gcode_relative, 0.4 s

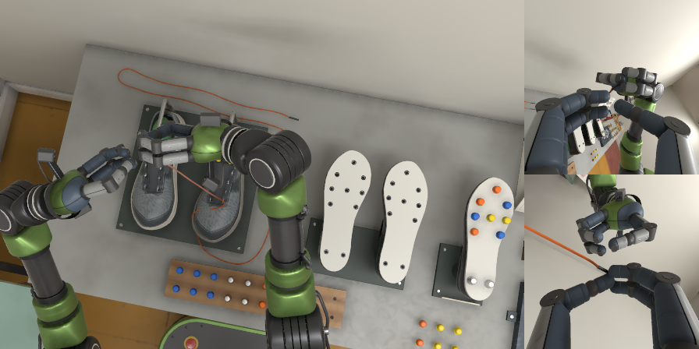R 624 174 536, -18 98 -2, -57 -8 82, 0, tips 0 -5 129, 12 5 131, -12 4 130. L 597 183 510, 64 -76 0, -43 -35 83, 5, tips 0 12 130, 12 -10 131, -12 -10 131. Base. Camera 489 -66 1452, 13 4 -99, 19 -98 -1

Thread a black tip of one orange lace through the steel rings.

T2 G91 G1 X0.0 Y0.0 Z0.0 A0.0 B0.0 C0.0 S4.8
